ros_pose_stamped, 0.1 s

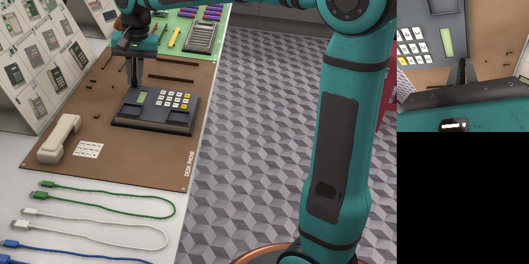R 639 -156 48, 0 0 -100, 89 45 0, 14. Camera 48 745 635, 33 -75 -57, -89 -45 8
pose: {position: {x: 0.6387, y: -0.1562, z: 0.0477}, orientation: {x: 0.523, y: 0.852, z: 0.000, w: 0.003}}
gripper: {position: 0.0137}

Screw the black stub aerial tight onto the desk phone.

pose: {position: {x: 0.6381, y: -0.1542, z: 0.0455}, orientation: {x: 0.735, y: 0.678, z: 0.000, w: 0.002}}
gripper: {position: 0.0100}
